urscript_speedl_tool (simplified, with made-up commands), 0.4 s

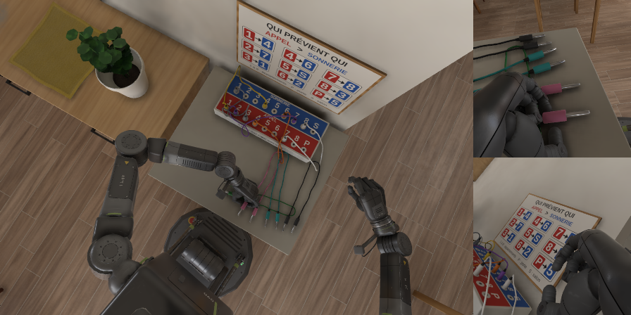R 362 853 54, -35 60 72, -27 -80 54, 10, tips 17 29 106, 18 65 108, 6 43 74, -10 41 66, -21 39 60. L 31 1053 -22, -15 87 -48, -95 0 30, 11, tips 18 -29 106, 17 -65 108, 6 -44 74, -10 -40 66, -21 -39 60. Base. Camera 1050, 0 99 15, 100 0 0

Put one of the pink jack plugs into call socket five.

right: speedl(in_tool([0.001, 0.001, 0.000, 0.00, 0.00, 0.00]), a=5)
right: rq_move(227)
right: set_thumb([0.000, 0.000, 0.000])
right: set_index([0.000, 0.000, 0.000])
right: set_middle([0.000, 0.000, 0.000])
right: set_ring([0.000, 0.000, 0.000])
right: set_little([0.000, 0.000, 0.000])
left: speedl(in_tool([-0.001, -0.009, 0.011, 0.00, 0.00, 0.00]), a=5)
left: rq_move(241)
left: set_thumb([-0.001, -0.010, -0.001])
left: set_index([0.001, 0.013, -0.001])
left: set_middle([0.000, 0.000, 0.000])
left: set_ring([0.000, 0.000, 0.000])
left: set_little([0.000, 0.000, 0.000])
set_base([0.000, 0.000, 0.000])
